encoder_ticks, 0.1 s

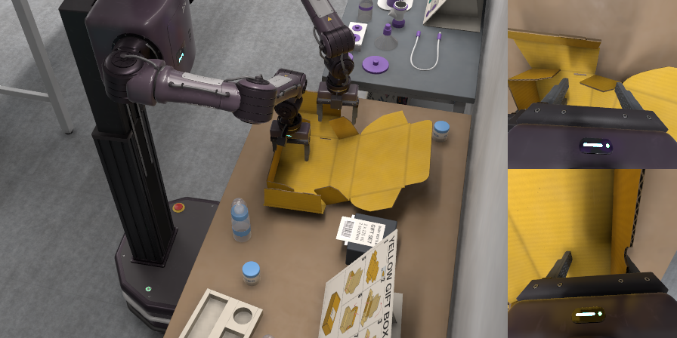R joints 83 1 -121 84 -58 -5 83, 407 31 13, 3 0 -100, -100 -1 -3, 80. L joints 92 24 -117 81 -64 5 59, 526 134 86, 1 0 -100, 100 2 1, 89. Torso joints 791. Base. Camera 662 -1289 1456, -18 64 -74, 98 21 -6
2996,2056,674,3003,1385,1988,2998,80,3093,2322,715,2971,1323,2103,2717,89,791,0,0,2048

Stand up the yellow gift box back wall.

2983,2051,668,2973,1392,2011,2976,80,3104,2358,728,3051,1305,2084,2753,76,791,0,0,2048
